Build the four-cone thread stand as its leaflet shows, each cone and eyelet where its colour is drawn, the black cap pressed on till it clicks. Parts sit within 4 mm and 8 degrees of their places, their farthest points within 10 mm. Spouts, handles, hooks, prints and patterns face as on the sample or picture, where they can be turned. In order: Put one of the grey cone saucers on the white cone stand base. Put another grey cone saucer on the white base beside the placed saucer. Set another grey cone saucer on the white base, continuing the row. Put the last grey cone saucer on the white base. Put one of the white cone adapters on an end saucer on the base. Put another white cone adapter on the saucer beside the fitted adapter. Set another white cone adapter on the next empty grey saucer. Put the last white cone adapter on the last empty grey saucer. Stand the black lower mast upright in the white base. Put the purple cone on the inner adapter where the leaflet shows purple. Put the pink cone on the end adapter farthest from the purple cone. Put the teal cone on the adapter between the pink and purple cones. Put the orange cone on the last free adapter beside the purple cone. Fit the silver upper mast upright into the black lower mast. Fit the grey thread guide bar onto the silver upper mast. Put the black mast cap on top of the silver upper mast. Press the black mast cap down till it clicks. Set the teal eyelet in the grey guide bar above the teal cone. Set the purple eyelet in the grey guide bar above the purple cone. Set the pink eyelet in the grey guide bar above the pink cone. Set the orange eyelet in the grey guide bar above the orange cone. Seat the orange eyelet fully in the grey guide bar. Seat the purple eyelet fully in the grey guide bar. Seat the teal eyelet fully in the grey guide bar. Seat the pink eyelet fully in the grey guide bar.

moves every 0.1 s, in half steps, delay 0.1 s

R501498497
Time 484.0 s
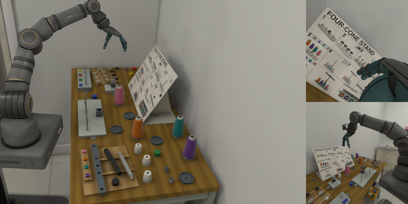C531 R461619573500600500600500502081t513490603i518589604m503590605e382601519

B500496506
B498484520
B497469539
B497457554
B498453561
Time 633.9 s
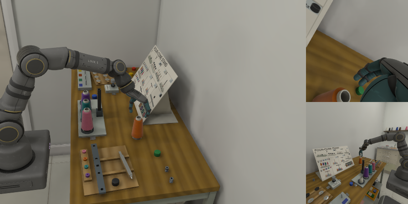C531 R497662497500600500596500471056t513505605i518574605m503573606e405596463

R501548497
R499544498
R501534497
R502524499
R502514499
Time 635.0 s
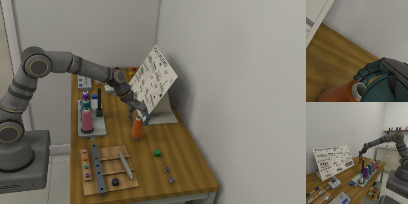C531 R497672497500600500596499472052t513507605i518571605m503571606e407598465

Rt500511500i500489500
Rt500503500i500495500m500494500
Rt500502499m500498499
Rt500512497i500492498m500496498
Rt501522494i499487496m500494497
R500492500t502524494i499485496m500492498
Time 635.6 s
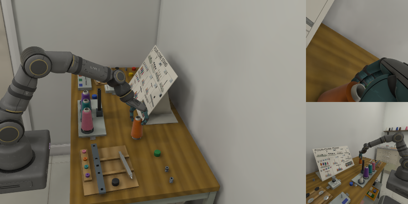C531 R497672497500600500596500472034t513515604i518561606m503561605e407598465

R499480498t502524494i499484496m501490498
R500454500500498500500
R501426497500494500500
R502396499500488500500m500491497
R501376497500484500500
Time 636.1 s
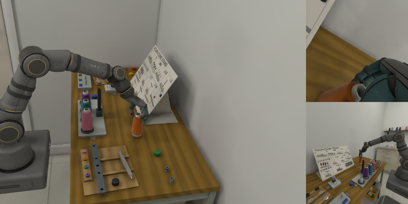C531 R497666497500600500596500473032t513516604i518560605m504560606e406597464

R497364502500482500500
R491360505500482500500
R479366516501480502500
R464376529500478500500
R443396545500478500500
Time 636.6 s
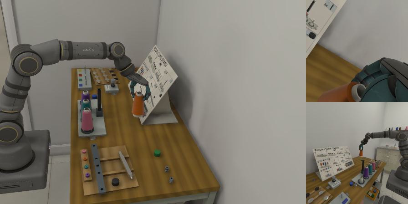C531 R496639498501600500599499485032t513516604i518560605m503560605e401594460

R425416562500476500500
R409442576500478500500
R400466583501478502500
R394484586501482502500
R393494587501482502500
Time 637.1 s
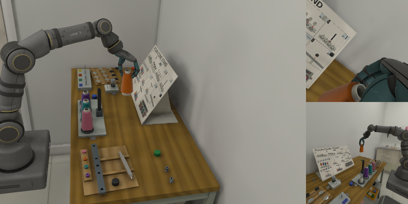C531 R480622511501600500600499501032t513516604i518560605m503560605e394592459

R394498589500482500500
R394500589500482500500
R394500589500482500500
R393500587501482502500
R393504587501482502500
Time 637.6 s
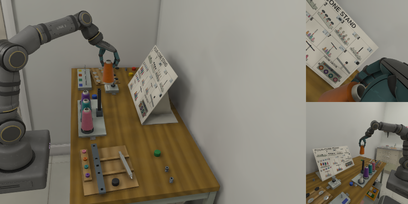C531 R458622530501600500599499515032t513516604i518560605m503560605e389591460

R396510585501482502500
R401526582500480500500
R409544576500478500500
R423566563500478500500
R440586549501478502500
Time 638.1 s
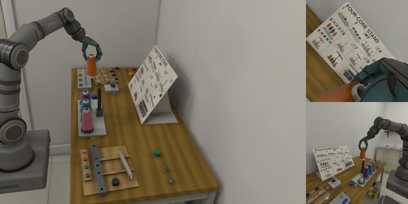C531 R436625548501600500596499528032t513516604i518560605m503560605e388592464

R458598532501480502500
R474604519501482502500
R487594510500486500500
R495572503500490500500
R500546500500494500500
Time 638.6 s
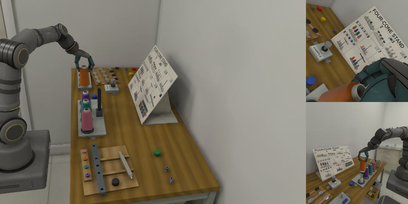C531 R427645555500600500591500541032t513516604i518560605m503560605e388592465

hold
hold
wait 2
R503500501
R504502503
R505508504
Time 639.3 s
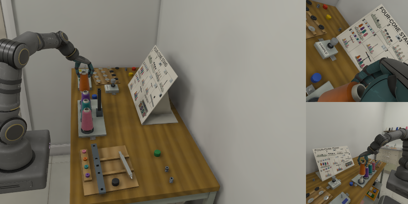C531 R427651556501600500590500543032t513516604i518560605m503560605e388592466

R504516503
R502532499
R501546497
R501556497
R502558499
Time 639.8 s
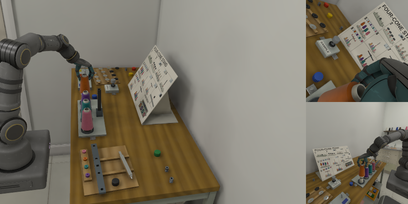C531 R427655556501600500590500543032t513516604i518560605m503560605e389593467

R502554499
R501546497
R501534497
R502522499t501525493m501491497
R502510499
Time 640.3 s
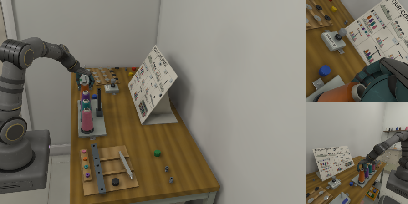C531 R427666556501600500590500543032t513516604i518560605m503560605e391594469

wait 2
Rt501519496i499489497m500493498
Rt500506499i500496499m500498499
Rt500499500i500501500m500501500
Rt500499500i500501500m500501500
Rt500499500i500502500m500502500
Rt500498500i500502500m500502500
Rt500495500i500506500m500506500
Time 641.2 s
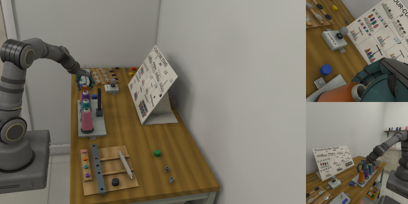C531 R427668556501600500590500543037t513513605i518562605m503562606e391594470

Rt500493500i500508500m500508500
Rt500496500
Rm500503500
Ri500501500
R502486499t500501500
R502470499t500504500i500497500m500497500
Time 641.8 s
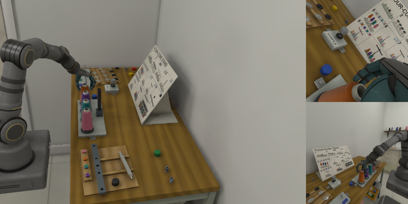C531 R427668556501600500590500543050t512508605i518570605m503570606e391594470

R501444497503500501500t500509500i500492500m500491500
R503426494504500503500t500502500i500497500m500497500
R512412480510500506500t501508499i500496499m500497499
R523408462516500507500t500501500i500498500m500497500
R538418433522500511500t500504500i500495500m500495500
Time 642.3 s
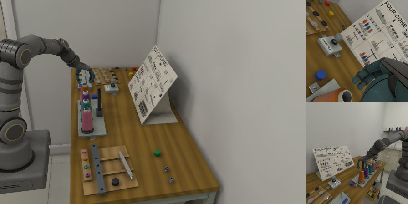C531 R427657556499600502590500543039t513514604i518565605m503565605e389593466

R552434407525500511500t500503500m500495500
R564456384525500511500t500504500i500495500
R570474374523500512500t500504500i500497500
R574488370522500511500t501513497i500492498m501495498
R574496370520500512500t500501500i500499500m500499500
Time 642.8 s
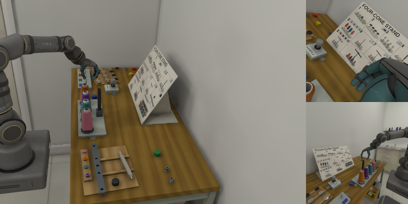C531 R437644538492598518590499543028t513519604i518559605m503559605e376590450

R573500368522502511500t500508498i500494499m500497499
R573502368520502512500t499495501i500503501m500502501
R573502368519500510500
R573502368519500510500
R573502368519500510500
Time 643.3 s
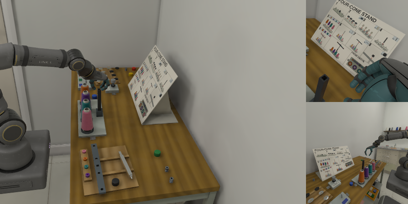C531 R452644511484593534590500543022t513523604i518556605m503558605e371591440

R573502368521500509500i500501500
R574502370521500509500
R574504370519500510500
R574506370520502512500
R572510371519502510500
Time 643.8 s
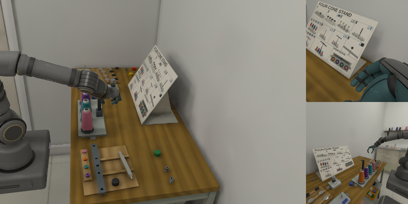C531 R467644484477585548590500543025t512520604i518558605m504558605e378591440

R570520374522502511500
R566538383524500510500
R558564399526500510500
R547588416526500510500
R532608439525500511500
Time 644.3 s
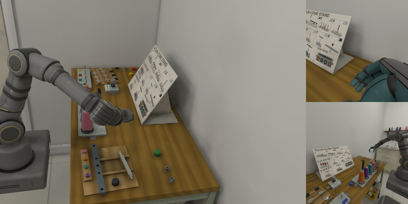C531 R481649459472574560591500542026t512520604i518558605m504558605e406596456

R521616459523502512500
R511618478522502511500
R506612490518502508500
R503592496513500507500
R501566497509500504500
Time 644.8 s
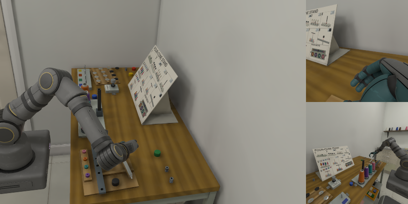C531 R485671451467561572591500542026t512520604i518558605m504558605e427610452

R500536500
hold
hold
R500500500
hold
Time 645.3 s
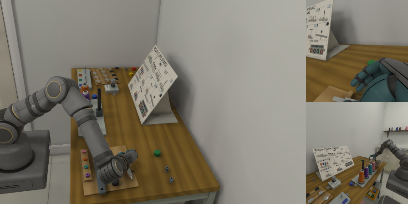C531 R485680451466557575591500542026t512520604i518558605m504558605e432615451

hold
R502508499500502500500
R502516499500504500500e507510505
R503530498
R502536499500504500500
R502534499
R500526500
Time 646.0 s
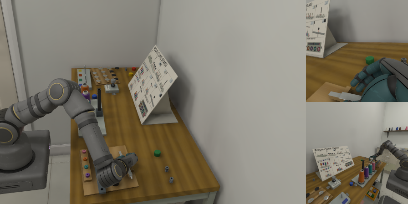C531 R486685451467557575592500540026t512520604i518558605m504558605e433617451

R500514500
hold
hold
hold
Rt500504500i500495500m500495500
hold
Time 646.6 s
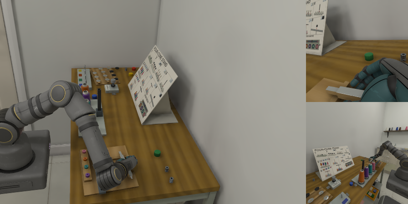C531 R486687451468557575592500540025t512520604i518558605m504558605e434619451

Rt500504500i500495500m500495500
Rt500504500i500495500m500495500
Ri500495500m500495500
Rt500503500i500495500m500495500
Rt500503500m500496500
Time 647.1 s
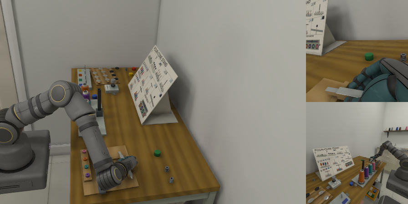C531 R486687451468557575592500540012t512526604i518550605m504551605e434618451

Ri500498499m500500499
Rt501507498i500497498m500499499
hold
R500494500t501508498i500495499m500497499
R500482500t501506498m500496499
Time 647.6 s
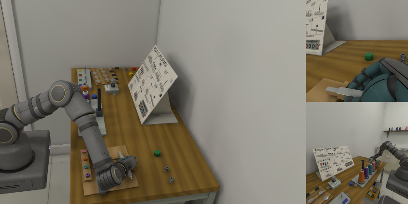C531 R486687451468557575592500540010t513527604i518550605m504550605e434618451

R500464500496498497500
R501446502490490494500
R499432507483482489500
R498422513477476483500
R493420520475472480500e458458528
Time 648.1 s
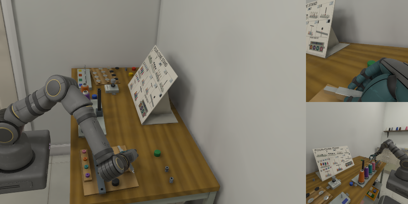C531 R485679451466563570589499545010t513526604i518549605m503549605e431614452

R490420526475470475500
R485426536475470475500
R482430542476470472500
R477438549477470471500
R474442556481470469500
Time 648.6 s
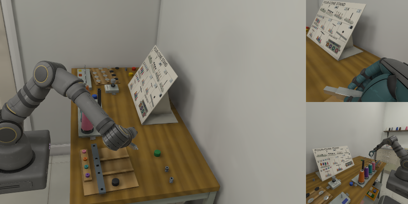C531 R483664457466580549577494563010t513526604i518549605m503549605e421605457

R470450562483470469500
R467454569483470469500
R465460572483470466500
R461466579485470465500
R459470582487470464500
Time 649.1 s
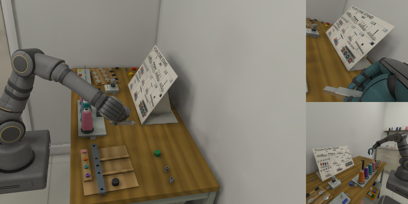C531 R477654470478593531559488579010t513526604i518549605m503549605e404595458

R458472585488472466500
R457472583488472466500
R457474583488472466500
R457474583487472464500
R458474585487472464500
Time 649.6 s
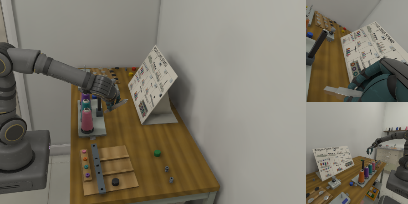C531 R468649487497598519538483591010t513526604i518549605m503549605e388591449

R458474585489472463500
R456474586490470465500
R455474584490470465500t500507498m500498499
R457474583488472466500
R457476583488472466500
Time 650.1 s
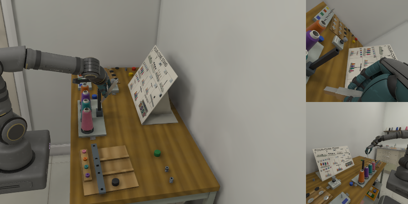C531 R460644505520597512514485598010t513526604i518549605m503549605e380591441

R457476583487472464500
R457478583489472463500
R458478581490472465500
R463486573490472466500
R467496564491472468500
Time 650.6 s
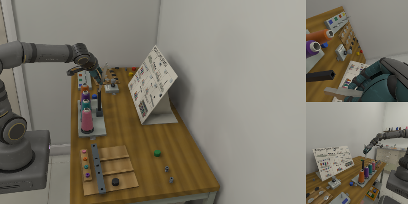C531 R452639522543590509491494599010t513526604i518549605m503549605e378591441

R475506546494476473500
R483512528497482479500
R492512511
R499508503
hold
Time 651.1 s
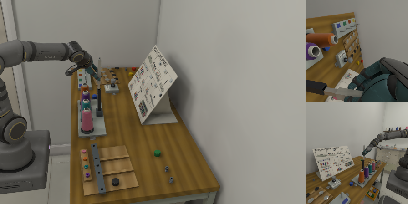C531 R448640530555582513477500597010t513526604i518549605m503549605e378591442

hold
hold
R500500500503498498500
R500502500507496496500e506500485
R500502500509496495500
R502502499509496495500
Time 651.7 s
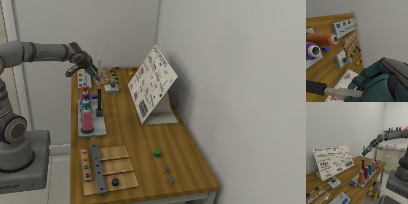C531 R448640531556581515476499597010t513526604i518549605m503549605e379591441

R502504499
R502504499
R502504499
R502506499
R502508499
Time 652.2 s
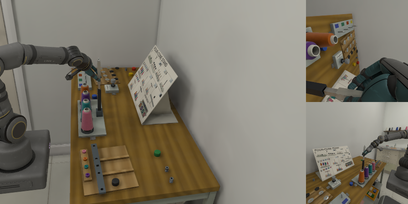C531 R448641531557580519474496596010t513526604i518549605m503549605e379591439

R502510499
hold
hold
hold
hold
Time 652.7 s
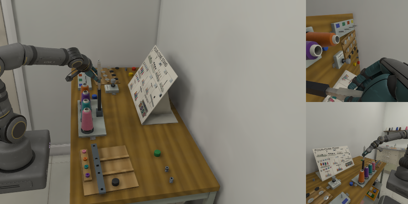C531 R448643531558580519474496596010t512527604i518549605m503549605e380591439

R502508499t501512497i499492497m501495498
R502516499t502518494i499488495m501493497
R502526499t502519494
R502530499
R502532499
R502530499
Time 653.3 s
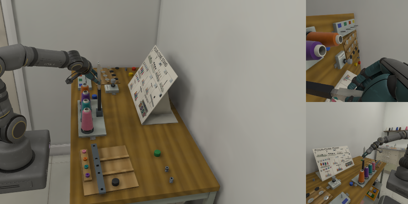C531 R448646531558579519474495596008t511527604i519548605m504549605e380591439

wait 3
Rt504519493
hold
hold
R503504501499500503500
hold
R504504500
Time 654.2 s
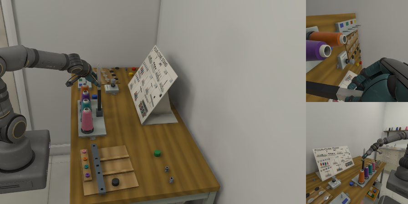C531 R448648531557580519474495596008t512527604i519548605m504549605e381591440

R503504498499500503500t503514496i498491497m500495498
Rt501505499i499497499m500498499
Rt500499500i500501500m500501500
Rt500499500i501501500m500501500
R503502501t500498500i501502500m500502500
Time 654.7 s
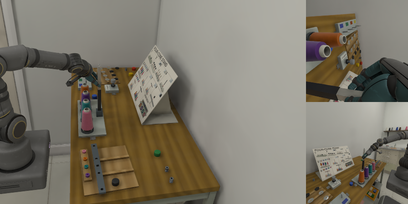C531 R448648531556580519474495596010t511526604i518548605m504550605e381591440

Rt501498500i501502500m500502500
Rt501495500i500507500m500507500
Rt501493500i500509500m500509500
Rt501495500i499508500
Rm499504500
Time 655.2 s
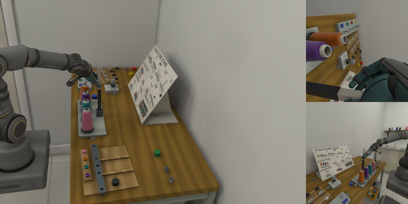C531 R448649531556581519474495597022t512521605i519555605m504556605e381591440

Ri499502500
hold
R501498497
R495490496
R489480492t500498500i500503500m500502500
R482460492t500496500i500504500m500504500
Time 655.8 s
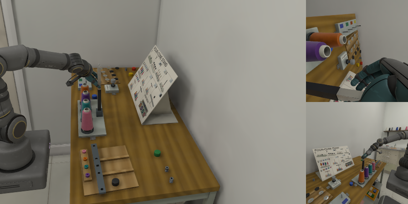C531 R447648531556581519474495596029t513519604i518560605m503560605e381591440

R477442492
R483416494
R491398496
R496382497
R500376500
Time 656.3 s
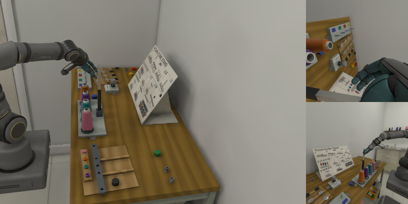C531 R444633530556581519474495596036t512515604i518563605m503564605e377592436

R502376499
R503384498
R507404501
R511430503
R519464505
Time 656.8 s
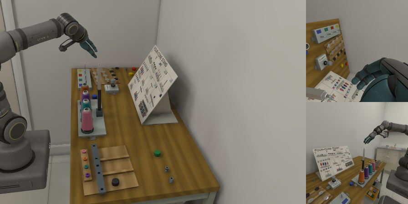C531 R444609530556581519474496596036t512515604i518563605m503564605e377591439

R526492506
R524512505
R515522503
R507520501
hold
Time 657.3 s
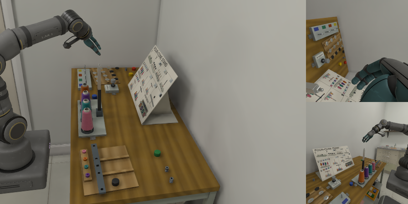C531 R448609531556581519474495596036t512515604i518563605m503564605e379590443

hold
hold
hold
B498503500
B492512500
B484525499
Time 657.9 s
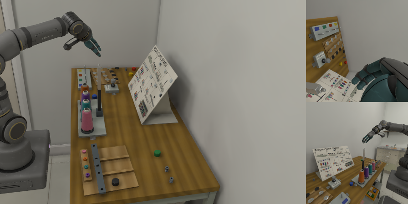C531 R447610531556581519474495596036t512515604i518563605m503564605e378590442

B476538499
B470547499
B466552499
B466552499
B469548499
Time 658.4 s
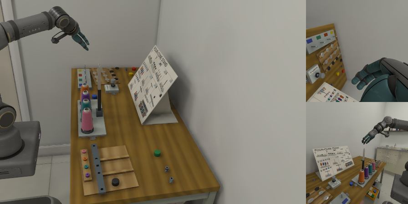C531 R429610548556581519474495597036t512515604i518563605m503564605e362590458

B474540499
B481529499
B490515500
hold
hold
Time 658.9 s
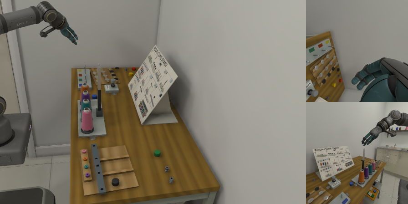C531 R416610561556580519475496597036t512515604i518563605m503564605e347590472

hold
hold
hold
hold
R505504488501504502500
R511510475502508503500
